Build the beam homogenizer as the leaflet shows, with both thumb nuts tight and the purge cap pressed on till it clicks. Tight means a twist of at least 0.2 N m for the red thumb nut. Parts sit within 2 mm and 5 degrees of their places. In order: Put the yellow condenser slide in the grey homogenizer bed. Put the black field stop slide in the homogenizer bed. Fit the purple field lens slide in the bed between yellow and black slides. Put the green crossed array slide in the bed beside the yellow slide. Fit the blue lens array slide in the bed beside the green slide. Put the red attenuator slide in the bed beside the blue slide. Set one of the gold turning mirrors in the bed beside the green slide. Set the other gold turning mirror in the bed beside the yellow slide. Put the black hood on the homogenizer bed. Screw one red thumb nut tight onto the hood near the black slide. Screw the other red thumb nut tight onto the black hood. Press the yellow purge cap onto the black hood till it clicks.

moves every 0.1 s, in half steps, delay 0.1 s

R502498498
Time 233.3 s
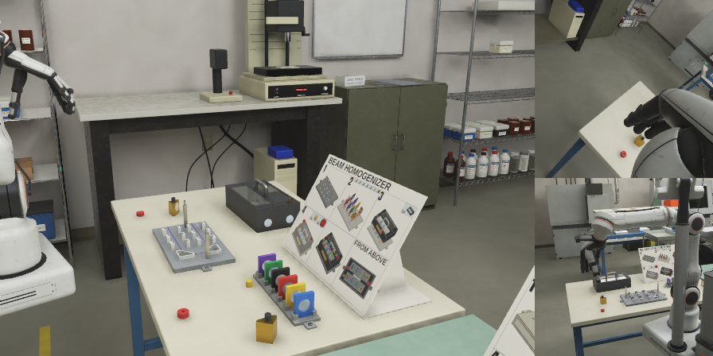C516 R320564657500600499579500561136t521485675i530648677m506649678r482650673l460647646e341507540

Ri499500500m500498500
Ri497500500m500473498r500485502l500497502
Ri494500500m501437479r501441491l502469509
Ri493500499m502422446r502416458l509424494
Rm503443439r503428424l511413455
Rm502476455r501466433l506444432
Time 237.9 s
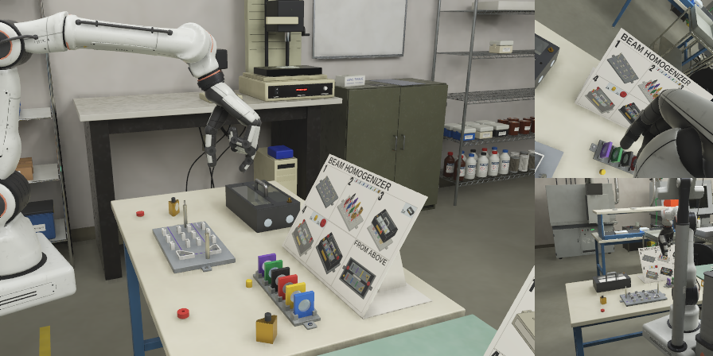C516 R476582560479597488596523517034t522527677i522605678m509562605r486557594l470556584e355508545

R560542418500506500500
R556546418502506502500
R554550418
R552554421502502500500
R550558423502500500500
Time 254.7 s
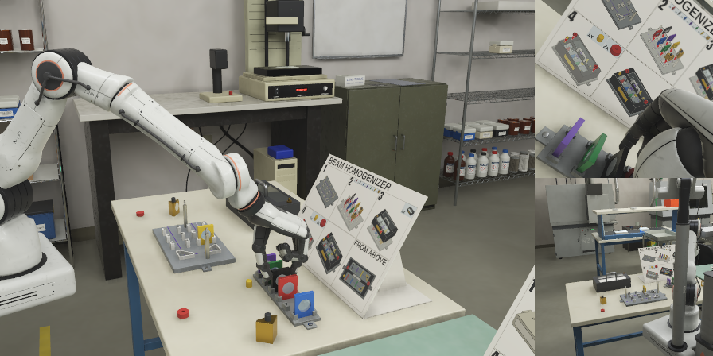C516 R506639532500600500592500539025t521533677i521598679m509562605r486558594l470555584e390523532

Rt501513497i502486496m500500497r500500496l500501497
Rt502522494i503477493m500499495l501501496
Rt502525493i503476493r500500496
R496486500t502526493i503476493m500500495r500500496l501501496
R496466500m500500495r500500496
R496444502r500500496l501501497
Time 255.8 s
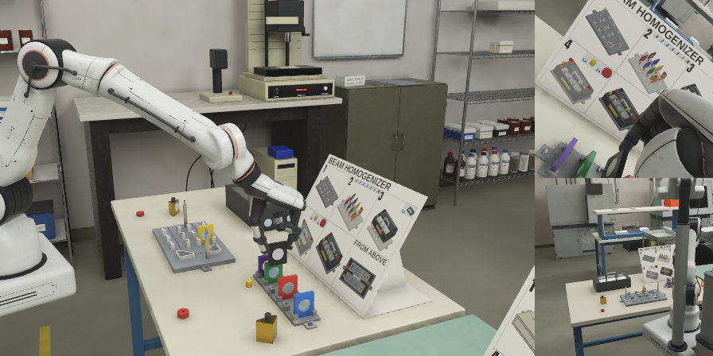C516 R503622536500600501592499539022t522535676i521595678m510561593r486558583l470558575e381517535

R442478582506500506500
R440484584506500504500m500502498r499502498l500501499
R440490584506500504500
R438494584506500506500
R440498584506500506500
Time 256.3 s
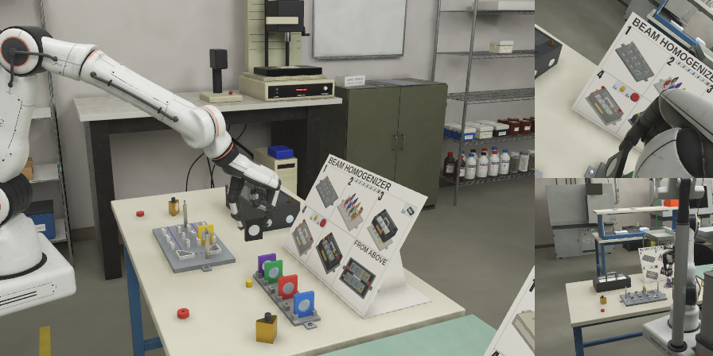C516 R488617558497600505593501538024t522535676i521595678m510564589r486560580l469560572e367511541

R442500582506500504500
R440502584508500505500
R440504584508500507500
R440506584508500507500
R440508584506500504500
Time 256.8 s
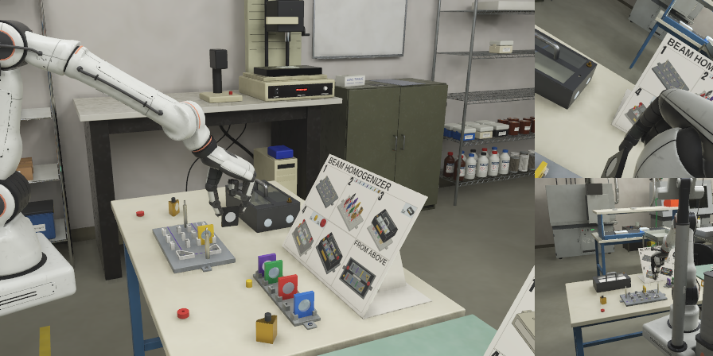C516 R472618581493599510593503537024t522535676i521595678m510564589r486560579l469560572e356508545

R440510582506500504500
R442512580508500505500
R440516582508500507500
R442520582508500507500
R446524576508500505500
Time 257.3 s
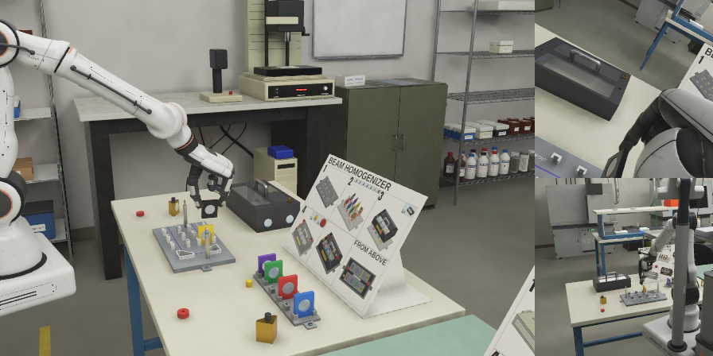C516 R457621602489598514593505537024t522535676i521595678m510564589r486560579l469560572e349507546

R449530571
R462532551504500502500
R478534527504502502500
R493528510
hold
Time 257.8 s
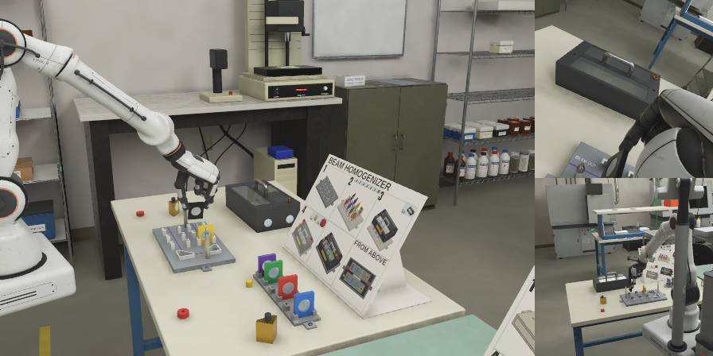C516 R444630620486597518593506536024t522535676i521595678m510564589r486560579l469560572e351507549

hold
hold
hold
hold
hold
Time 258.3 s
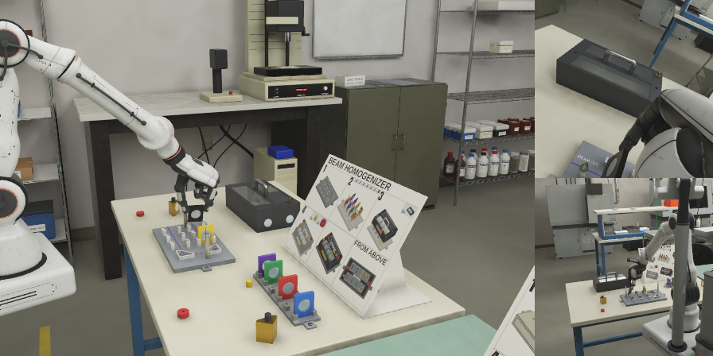C516 R444631621486597519593506536024t522535676i521595678m510564589r486560579l469560572e352508550

R500500496
hold
hold
hold
R500504500502498500500
R500508500
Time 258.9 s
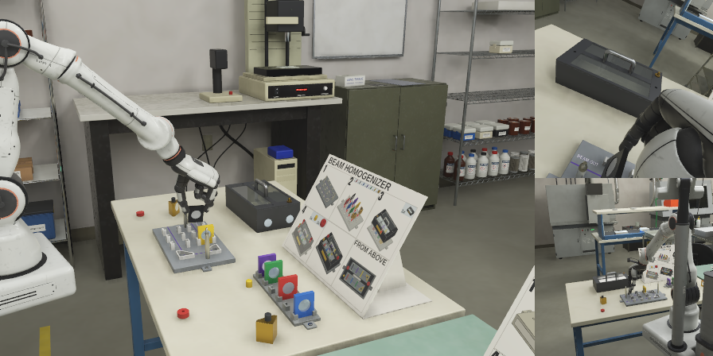C516 R444632620486597519593506536024t522535676i521595678m510564589r486560579l469560572e352508550

R500508500
R498504498
R500502496
R502500494
R504498496
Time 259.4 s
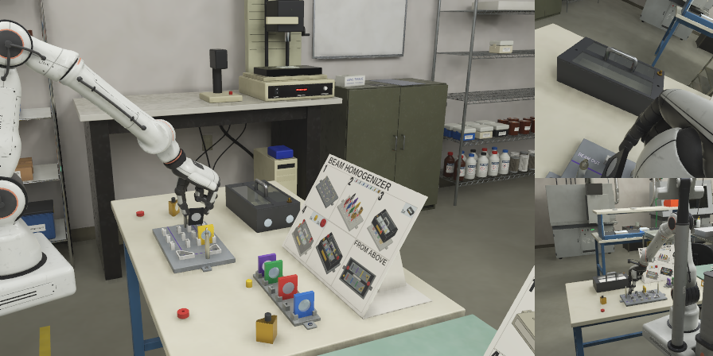C516 R444634620486597519593506537024t522535676i521595678m510564589r486560579l469560572e353508550

R504500498
R502502500498498500500
R500502502494498498500t501525494
R498502504494494494500
R496502504495492492500
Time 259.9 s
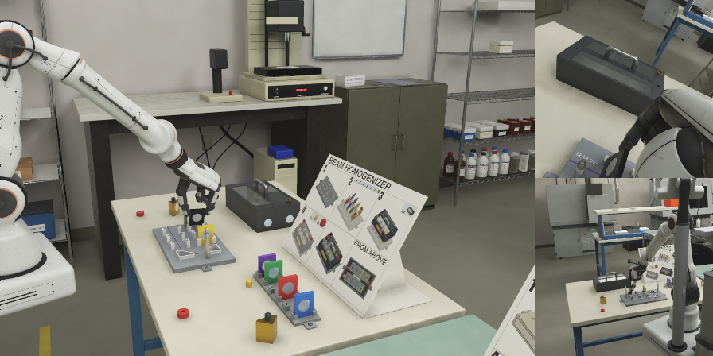C516 R445634620486597518592507538024t521534676i521595678m510564589r486560579l469560572e354508551

R494502502493494491500
R494502504491498491500
R494502506491502491500
R494500506492502493500
R498500504496500496500
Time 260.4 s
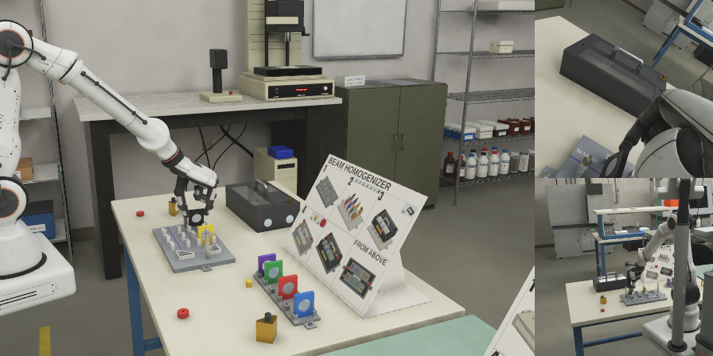C516 R444635621492599511591503541024t522534676i521595678m510564589r486560579l469560572e352508551

hold
hold
R496502502494500498500
R494504506490500495500
R493506508488500493500
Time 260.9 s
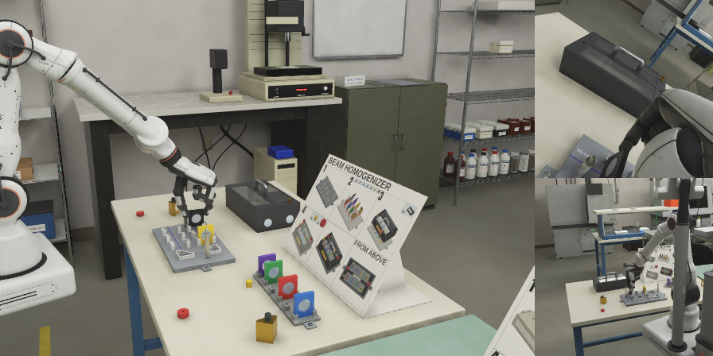C516 R444635622495600506592502540024t522534676i521595678m510564589r486560579l469560572e352508552

R498508506488500493500
R498514504
R498516500
hold
R500502498
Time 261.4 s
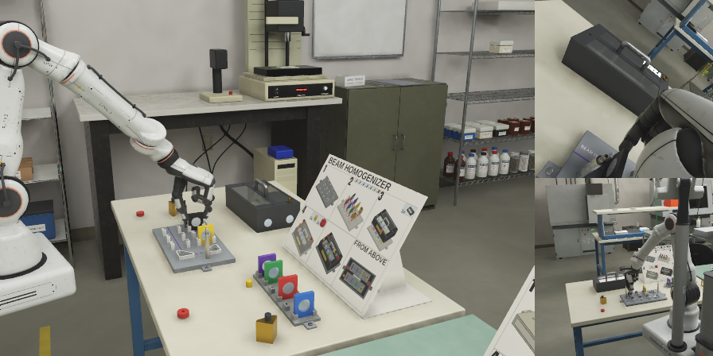C516 R443638623499600499592501540024t521534676i521595678m510564589r486560579l469560572e354508554

hold
hold
R500498498
hold
hold
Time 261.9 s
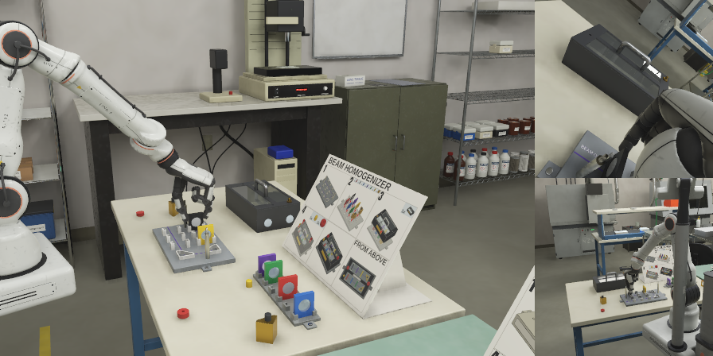C516 R443638623499600499592501540024t521534676i521595678m510564589r486560579l469560572e354508554

hold
R500500500t501520496i503482496
Rt500507499i501494499
Rt500499500i500501500
Rt500499500i500501500
Rt500499500i500502500
Rt500498500i500502500
Rt500495500i500507500m500499503r500499502l500499502
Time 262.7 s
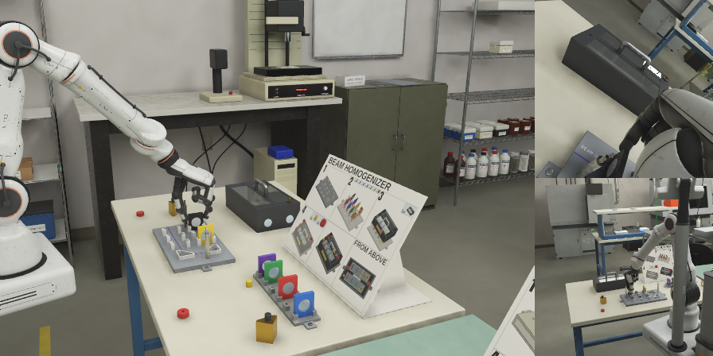C516 R443638623499600499592501540028t521532677i521597678m510564589r486560579l469560572e354508554

Rt500494500i500507500m500499508r501496504l499500504
Rt500497500m499499508r501498509l500498505
Rt501500500m499500509r501499506l501497508
R500496498m499500508r500500504l502498505
R500480496m500498506r499500503l501500504
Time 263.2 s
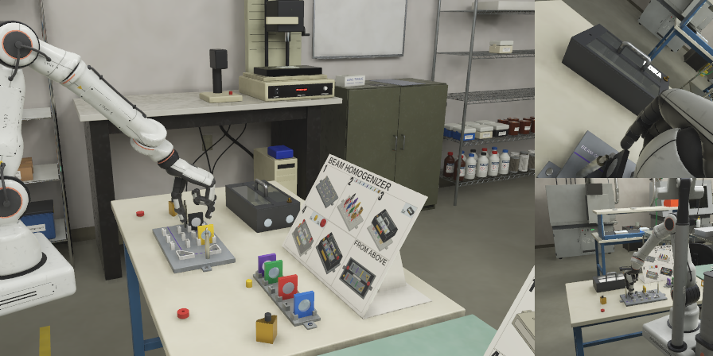C516 R443638623499600499592501540035t521527677i521605678m509563599r487558588l469557580e354508554

R505464492m500499505l501500502
R523458482r499500503l500500502
R546466467r500500503
R570474453500500502500r500500503l500499501
R581480440r500500503l501499501
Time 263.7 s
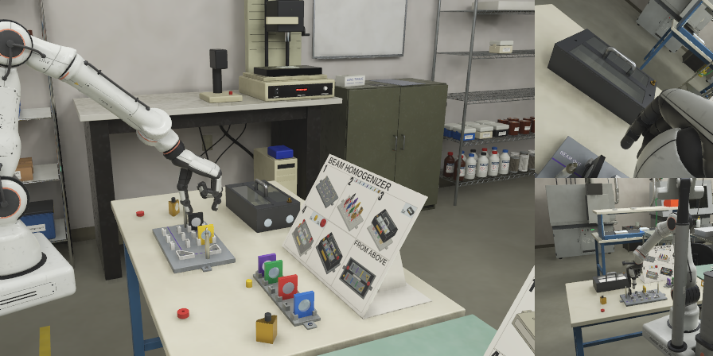C516 R450630618499600499592501540034t522528677i521605678m509562605r486557592l469557583e352508552

R581484432498500502500
R577488427l501499501
R576492423498502500500
R574494419
R568496419498500500500
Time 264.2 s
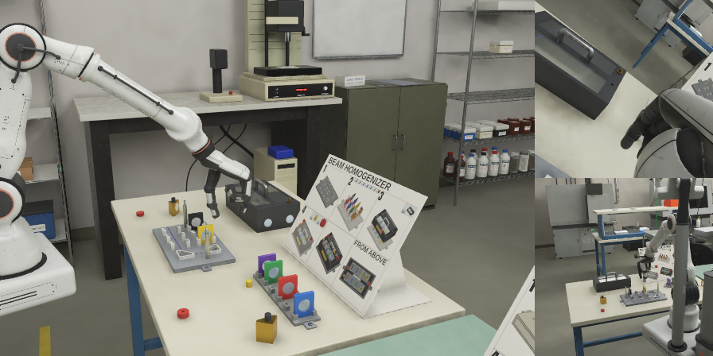C516 R472627599496600499592504539034t522528677i521605678m509562605r486557594l470555585e361510551

R564498414
R561500410498502500500
R557502408
R551504407498500500500
R545508407498500502500
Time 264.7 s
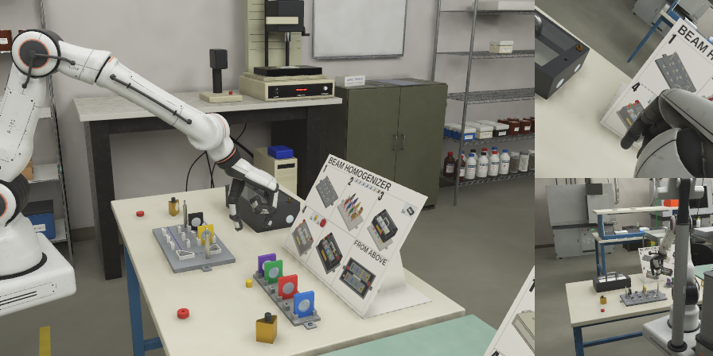C516 R489627575495600498592506539034t522528677i521605678m509562605r486557594l470555585e372513547

R539512405
R530520410500502500500
R519530429
R509540457
R501540480
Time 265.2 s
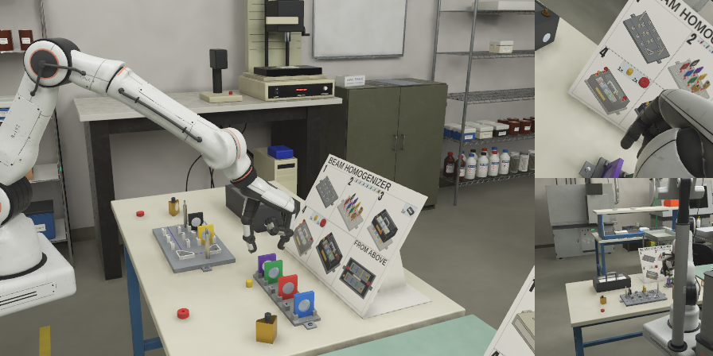C516 R498633553493600499592507539034t522528677i521605678m509562605r486557594l470555585e382518541

R498534494
R498520500
R496506502498500500500
hold
R498496500
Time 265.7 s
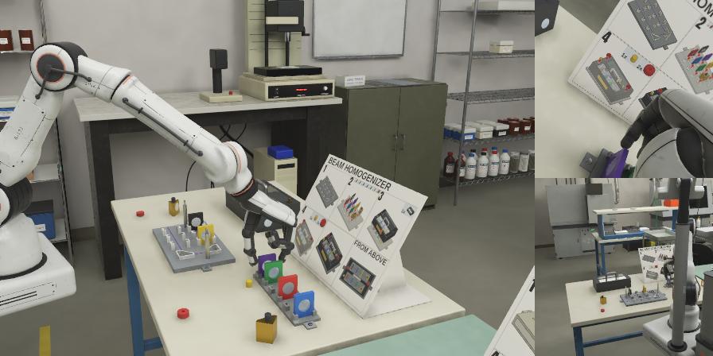C516 R498640551493600498592507538034t522528677i521605678m509562605r486557594l470555585e386520540

hold
R496498500
R494496502500498498500
hold
hold
hold
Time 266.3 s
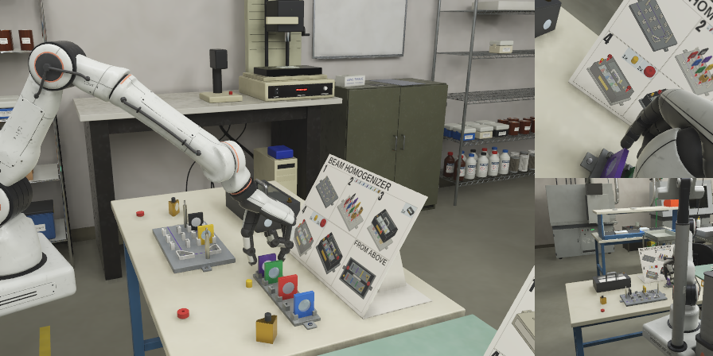C516 R498639552494600497592506539034t522528677i521605678m509562605r486557594l470555585e385519540

hold
hold
R496498500
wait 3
R498498502t500505500i500495500
hold
Rt499505500i500495500
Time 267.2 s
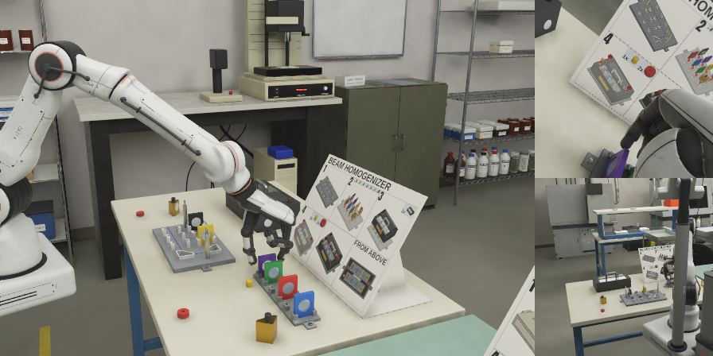C516 R498639552494600498592506539031t522530677i521604678m509562605r486557594l470555585e385519540

Rt500504500i500495500
Rt500504500i500495500
Rt500504500i500494500
Rt500503499i500495499
Rt501513497i502487497m500500497r500500496l500501497
Rt502522494i503478494m500500495l501500496
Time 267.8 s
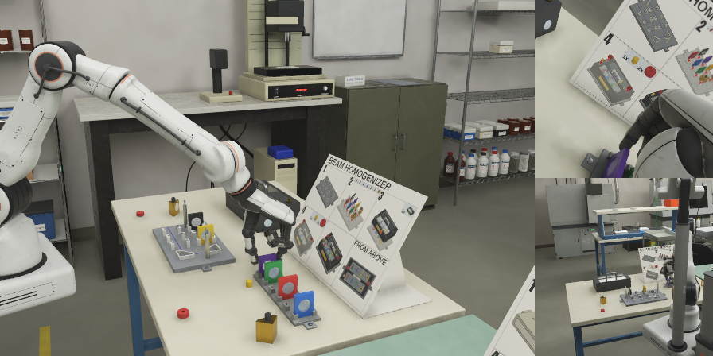C516 R498639552494600498592506539024t521534677i521599679m509562605r486557594l470555585e385519540

Rt502525493i503476493r500500496l501501496
R496486500t502525494i503475493m500500495r500500496l501501496
R496466500m500500496r500500496
R487450513m500500496r500501496l501501497
R470444534502502502500m500500496r500501496l500501497
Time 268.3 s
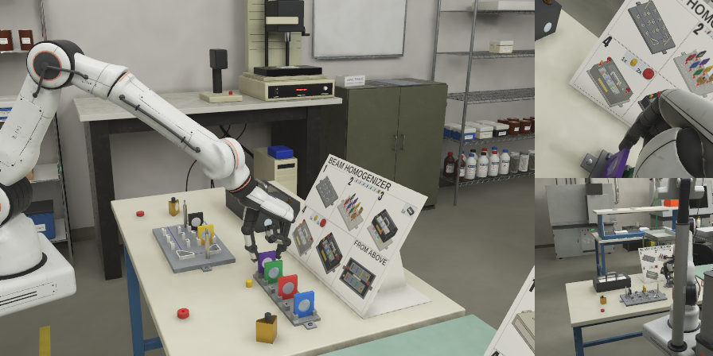C516 R497636552494600498592506539022t522536676i522597678m509562598r486557588l470557579e384518540

R450448557506502506500m500500496r500501496l500501497
R439454568508500507500m500500496r500501496l500501497
R432464575508500507500m500501496r500501496l500501497
R430470577507502509500
R430476579507502509500m500502498r499502498l500501498
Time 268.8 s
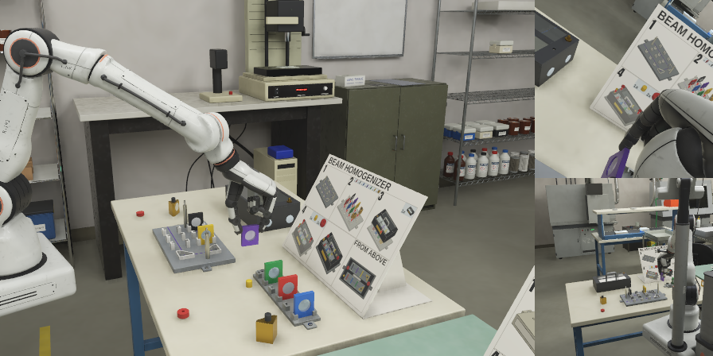C516 R485624567491600502592507538022t521536676i522597678m509562592r486558582l470558574e369512544

R430482579509500509500
R428488581509500509500
R430492579509500509500m500500499r500502499
R428498581509500509500
R430508581510502507500
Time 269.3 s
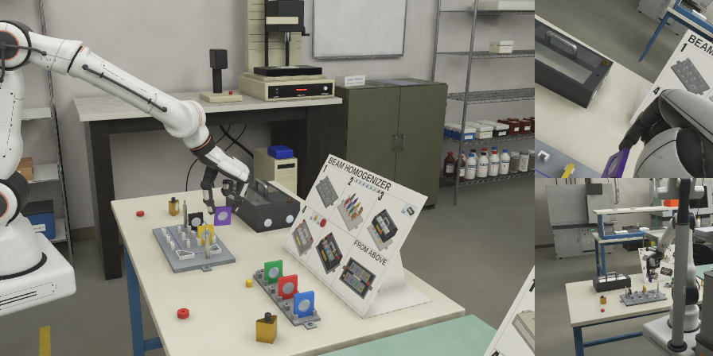C516 R466620589485598510592511538023t521536676i522597678m509564590r486560580l469560572e356508546

R437524574510502507500
R448538558508500507500
R465544538506500504500
R483546519
R494534506
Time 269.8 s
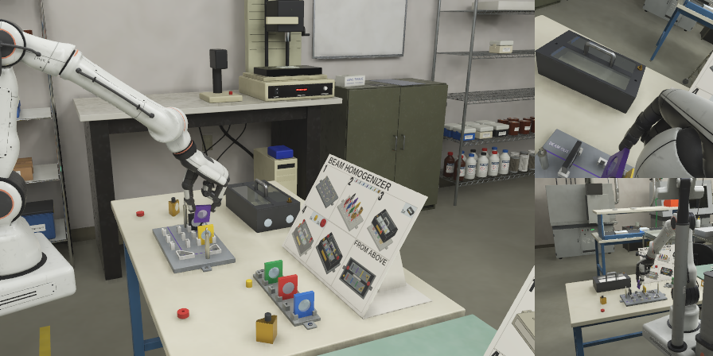C516 R450627607480597515592513537023t521536676i522597678m509564589r486561579l469560572e353508548

hold
R500500498502500500500
hold
hold
R498502500500502498500
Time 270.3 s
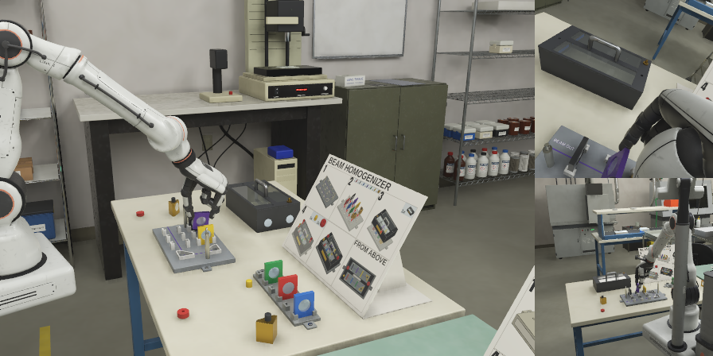C516 R450632608480597516592513538023t521536676i522597678m509564589r486561579l469560572e355508549

R496506500502502496500
R496506500
R498504498
R502502496
R502500494
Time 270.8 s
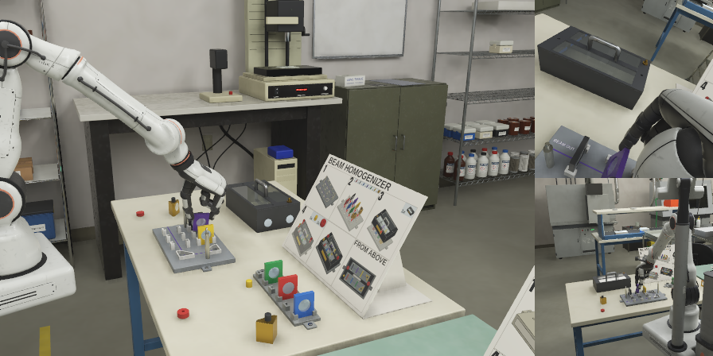C516 R449633608481597518592511537023t521536676i522597678m509564589r486561579l469560572e355508549

R504500496
hold
R502502502498500500500
R500502502494498498500
R498502504492494493500
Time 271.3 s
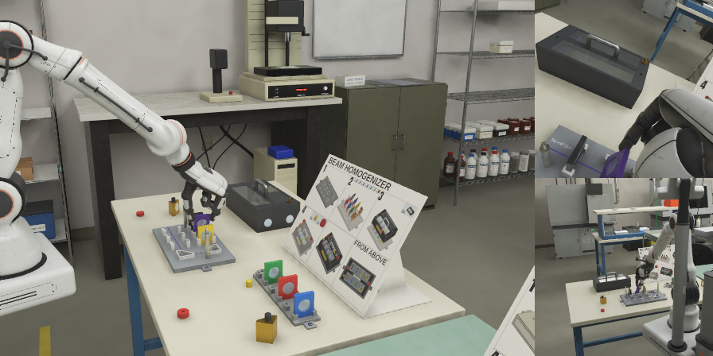C516 R450633608481597517592512537023t521536676i522597678m509564589r486561579l469560572e356508549

R496500504493490491500
R492502505491494489500
R489502507487500487500
R491500507491502489500
hold
